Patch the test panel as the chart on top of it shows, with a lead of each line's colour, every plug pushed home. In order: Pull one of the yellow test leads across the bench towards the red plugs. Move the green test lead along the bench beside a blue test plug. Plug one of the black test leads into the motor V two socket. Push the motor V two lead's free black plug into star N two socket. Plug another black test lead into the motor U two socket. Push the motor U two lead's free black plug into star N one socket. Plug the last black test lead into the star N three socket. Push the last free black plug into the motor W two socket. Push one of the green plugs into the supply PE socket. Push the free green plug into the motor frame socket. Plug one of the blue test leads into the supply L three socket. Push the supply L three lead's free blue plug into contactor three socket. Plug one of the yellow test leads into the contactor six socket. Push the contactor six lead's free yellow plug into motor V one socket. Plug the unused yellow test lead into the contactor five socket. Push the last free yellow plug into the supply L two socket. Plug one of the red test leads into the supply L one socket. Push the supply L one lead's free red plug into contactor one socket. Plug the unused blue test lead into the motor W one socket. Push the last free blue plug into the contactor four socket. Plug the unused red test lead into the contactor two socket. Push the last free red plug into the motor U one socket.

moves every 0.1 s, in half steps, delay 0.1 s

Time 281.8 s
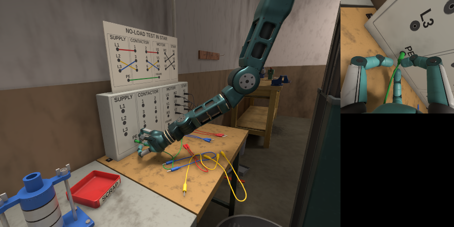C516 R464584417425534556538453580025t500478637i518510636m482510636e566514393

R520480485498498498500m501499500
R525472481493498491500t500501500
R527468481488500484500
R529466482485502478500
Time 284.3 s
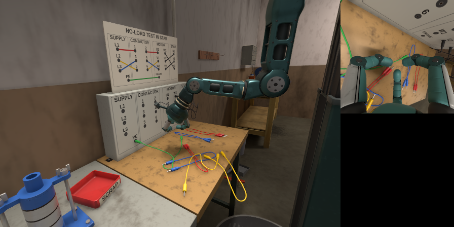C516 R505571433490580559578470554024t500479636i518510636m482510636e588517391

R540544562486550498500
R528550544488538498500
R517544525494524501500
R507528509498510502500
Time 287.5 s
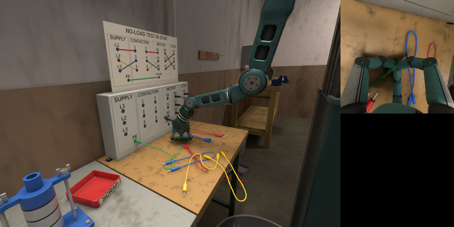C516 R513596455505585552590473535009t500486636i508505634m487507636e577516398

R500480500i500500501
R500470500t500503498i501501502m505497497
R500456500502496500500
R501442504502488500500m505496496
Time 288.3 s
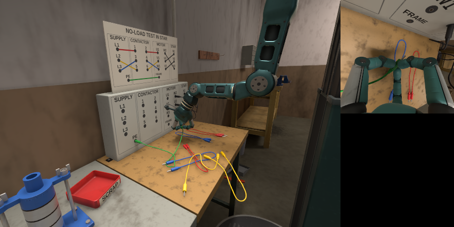C516 R513579458490583554578472557009t500486636i509505635m487507636e583517395

R494498531510434503500m506496495
R487508535509434505500t500505497i499500500m507495495
R478516541507434505500t500505496i498500499m507495494
R472522545505438505500i498500500m507495494
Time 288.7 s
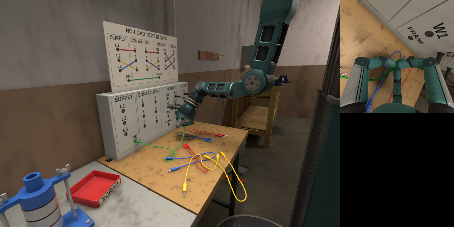C516 R511579464463579549545469584009t500486636i509505634m487507636e581517399

R466520542505454505500i499500500m507495494
R467516532504474503500m507495494
R479508517502490500500
R491502505t500503497i501501502m505496495
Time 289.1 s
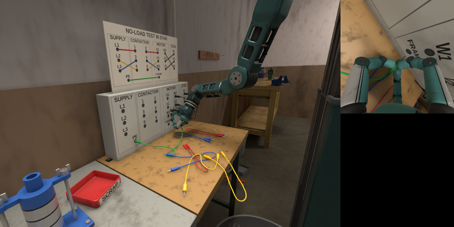C516 R504583472449577538521468592008t500487636i508505634m487507636e573513413

Ri501501502m505496495
Ri501501502m505495495
Rm505495495
Ri501501501m505495495
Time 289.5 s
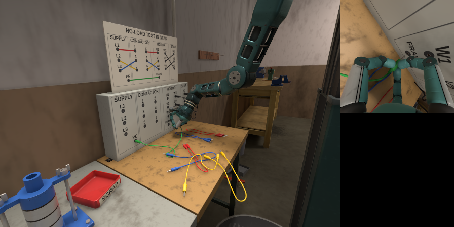C516 R504583472449577538520467592009t500486636i509505635m488507636e572512414

Rm505495496
Rm505495496
Rm505495496
Rm505495496
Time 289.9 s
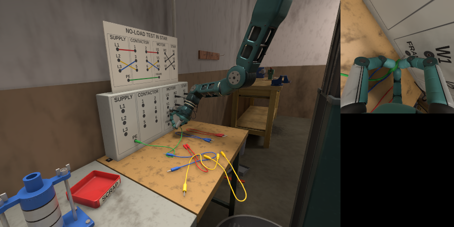C516 R504583472449577538521467592010t500486636i510506635m488507636e572512414

Rm505495496
R497502504500498502500m505495496
R493502509501498506500m505495496
R490502511503500506500m505495496
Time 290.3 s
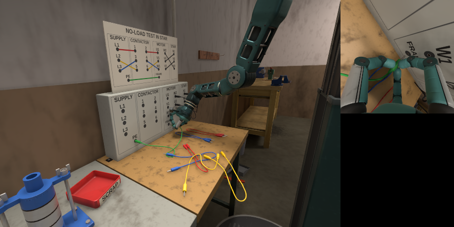C516 R503584472448576538520468592010t500486636i510506635m488507636e572512414

R491500509m505495496
R493500505m505495496
R495500503m505495495
R498500502t500504498m505495495
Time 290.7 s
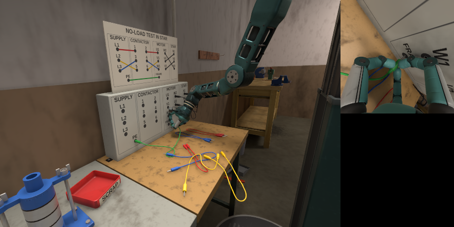C516 R502584474446575539521467592010t500486636i510506635m488507636e571512416

Rm505495495
Rm505495495
Rm505495495
Rm505495495
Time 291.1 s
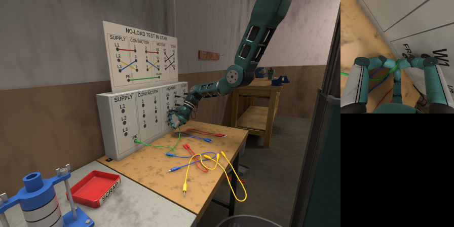C516 R502584474446575539521467592010t500486636i510506635m488507636e571512416

Rm505495495
Rm505495496
Rm505495496
Rm505495496
Rt500505496i497499499m507494493
R498502500500502502500t500509494i492496495m511492490
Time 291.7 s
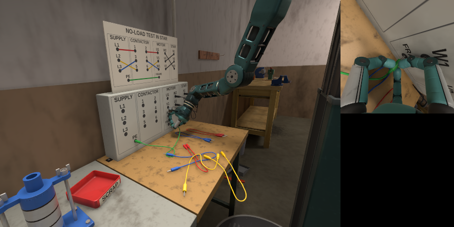C516 R501584474446575539521467592010t500486636i510506635m488507636e571512416

R496502501503504505500t500510492i490495493m514490487
R498500500510504514500i491495495m514490488
R500498500515500522500t500510492i495498499m514490487
R502496498520500529500t500511492i499500503m514490487
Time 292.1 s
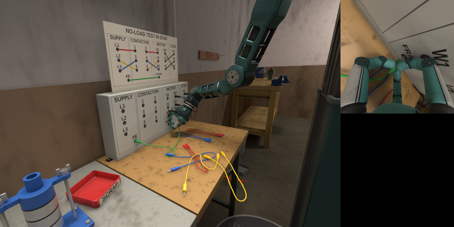C516 R501584474444571542524465591005t500487636i505503630m488507636e572512415

R502494500522500529500i500501504m514489486
R502494500520500529500m514489485
R500496500515500522500m514489485
R500498500503500506500i497499499m514489485
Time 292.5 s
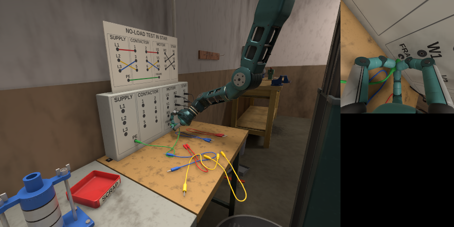C516 R501582474430550552533458585007t500487636i507504634m488507636e577514410

R500500502495500493500i495498497m514489486
R498500502495500491500t500511491m514489486
Rt500513490i493496495m516488484
Rt500514488i491495493m518487481
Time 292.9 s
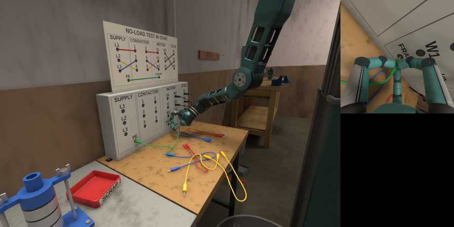C516 R501582474431552551532458585007t500487636i507504635m488507636e576514410

Rt499515488i490495493m518486481
Rt500511491i495498497m514488485
Ri496498498m514488486
Rt499513489i493497496m516487483
R498502500t499514489i492496495m517487482
Ri492496495m517487482
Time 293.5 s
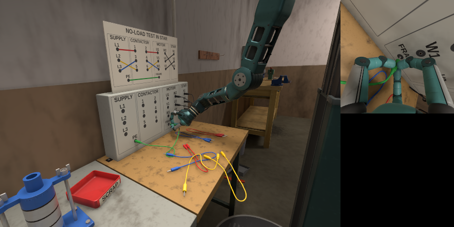C516 R501582474431552551532458585007t500487636i507504635m488507636e576514410

R498502500i492496495m517486481
Rt499514488i492496495m518486481
R496502501i492496495m517486481
Ri492496495m518486481
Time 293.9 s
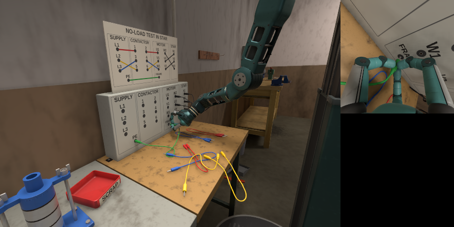C516 R501582474431552551532458585007t500487636i507504634m488507636e576514410

R495502503t499516486i489495493m520485478
R493502505t499518484i487493491m522484475
R493500507t499519483i486493490m523484473
R491498507t499519483m523483473
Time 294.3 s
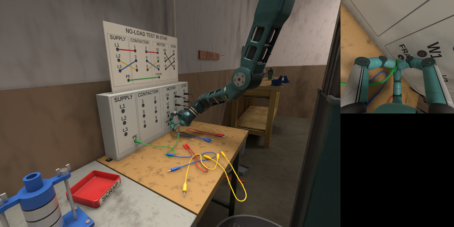C516 R500583474431552551532459585007t500487636i507504634m488507636e576514411

R491498507t499519483i486493491m523483473
R491500507t499519483i487493492m523483473
Rt499519483i487493492m523483473
Ri487493492m523483472
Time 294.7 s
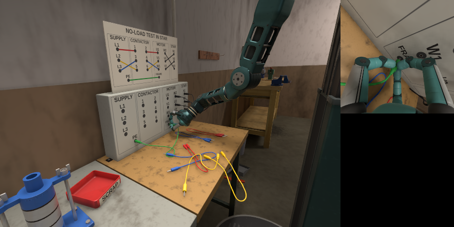C516 R499583475431552551532459585007t500487636i507504634m488507636e575514412

Rt499519482i487493492m523483472
Rt499519482i487493492m523483472
Rt499519482i487493493m523483472
Rt499519482i488494493m523483472
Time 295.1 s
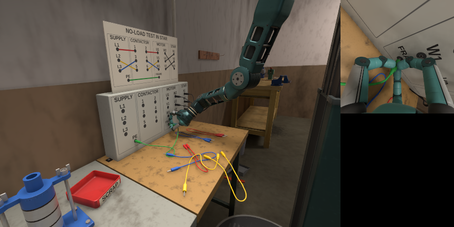C516 R499583475431552551532459585007t500487636i507504634m488507636e575514412

Rt500513489i492496496m517488483
R498500502t500503498i498499499m505496497
Rt500499500i501500500m499500500
Rt500498500m499501500
Rt500498500i502501500m498501500
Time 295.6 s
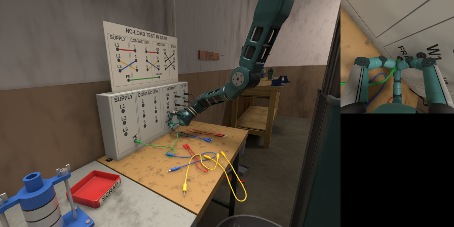C516 R499583475431552551532459585007t500486636i507504634m488507636e575514412

Rt500497500i503502500m498501500
Rt500496500i504502501m497502500
Rt500497500m498501500
Rt500499500i504502501m499500500
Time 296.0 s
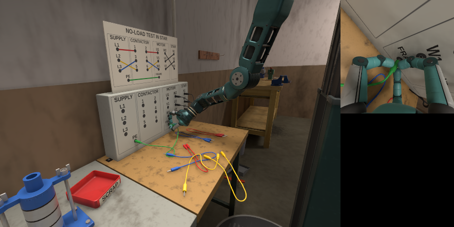C516 R499583476431552551532458585015t500482636i510506634m485509636e575514412

Ri504502501
R502500498i504502501
R504500499502500502500i503501501
R507502495507498507500i501501501
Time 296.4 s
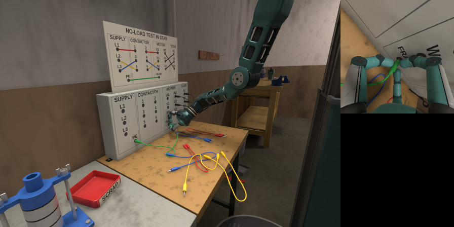C516 R499583475431552551532458585019t500482636i515508635m484509636e575514412

R516506490512498514500
R520508485516496518500t500504501i498499501m503498501
R520508485516498518500t500505501i496498501m504498501
R516506490512498514500t500505500m504498500
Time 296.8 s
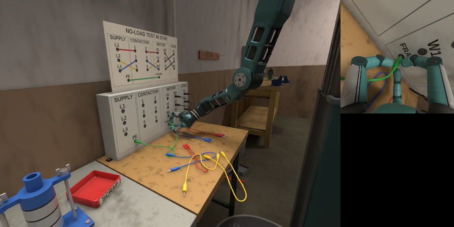C516 R502583473426540554535454582017t500484637i515508636m486508637e578515409

R509502495t500505500i496497500m505497500
Rt500505500i495497500m505497500
Rt500505500i495497500
R498500502t500505500i495497500m505497500
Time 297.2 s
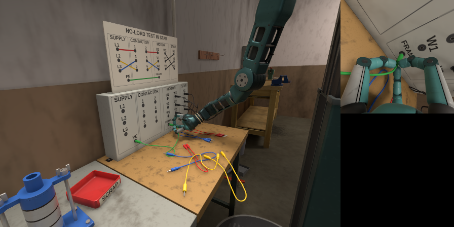C516 R504584472424535555536453580004t500490637i509505637m491505637e578515409

R495500503t500505500i495497500m505497500
R491500509t500500499i495497499m505497499
R484500512t500500499i494497499m502499499
R477498517t500503498i497498498m503498497
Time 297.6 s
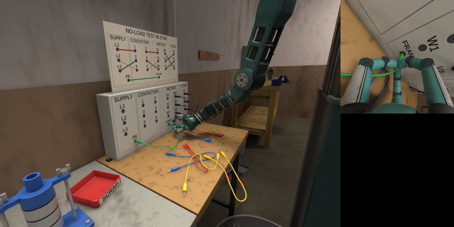C516 R503584472424535555536453580000t500491638i506504638m493504638e578515409

R475498519t500510494i489494491m512493490
R475498523t500517487i482490482m521488480
R472498524t500520484i478487476m525486474
R472498526t500519485m524486477
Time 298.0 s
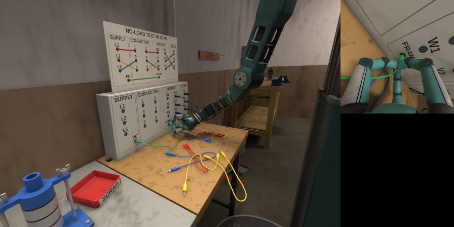C516 R502584473424535554536453581000t500492636i505503635m493504636e576514411

Rt500518486i478487477
hold
hold
R490500511
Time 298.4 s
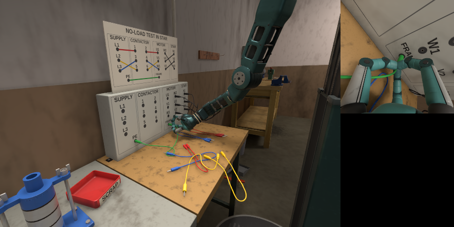C516 R501584473424534555536453580000t500493635i505503635m494503635e576514413

R502500502i478487478m523487479
R506500499t500511491i485491485m515491486
R508500497t500497498i500500496m501500496
R509500495t500487501i511507500m489506500
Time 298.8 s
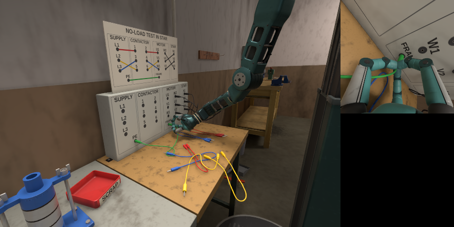C516 R502584473424535555536453580000t500493636i505503636m494503635e577514410

R509500493t500486502i514508501m487507501
R511500491t500489502i513508502m487507502
R509498493t500496500i506504501m494503501
R514492490t500500499i501501500m499501500
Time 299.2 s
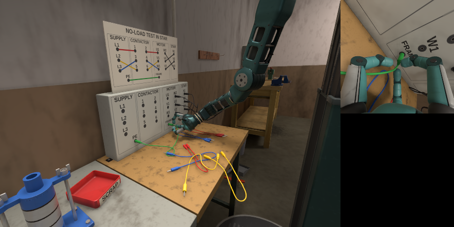C516 R504584472424535555536453580023t500480637i517510636m483510636e578515409

R520482485498500500500m501499500
R527470479493500491500t500501500
R531460478487500480500
R534458476481500475500
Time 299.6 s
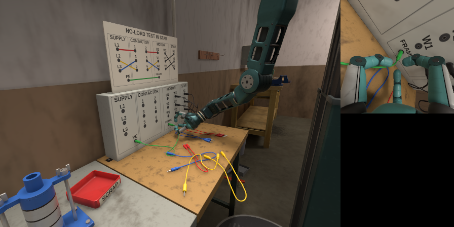C516 R507580469425538554535454581025t500480636i518511636m482511636e582516402

R532460476481500473500
R531460478481500473500
R529462480483500475500
R520476489488502484500
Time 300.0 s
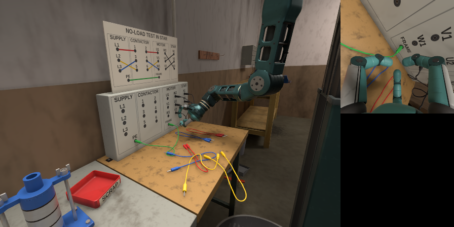C516 R515571464435560547526460588025t500480636i518511636m482510636e586517394

hold
R500500498
hold
hold
hold
